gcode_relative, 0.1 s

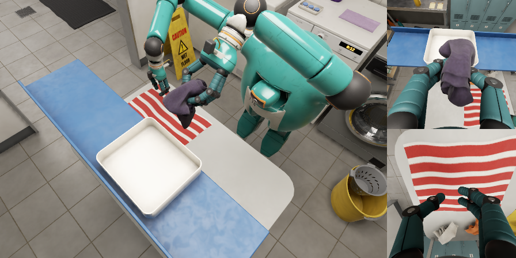R 393 -394 973, 0 0 -100, 1 100 0, 24, tips 0 -21 145, 12 20 147, -12 20 147. L 560 -28 1355, 76 0 -65, 0 -100 0, 16, tips 0 25 145, 12 -6 147, -12 -11 146. Base. Camera 845 239 1809, -41 -37 -83, -70 72 2

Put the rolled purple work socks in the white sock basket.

T1 G91 G1 X0.0 Y0.0 Z0.0 A0.0 B0.0 C0.0 S24.3
T2 G91 G1 X2.4 Y0.2 Z0.0 A0.0 B0.0 C0.0 S2.0
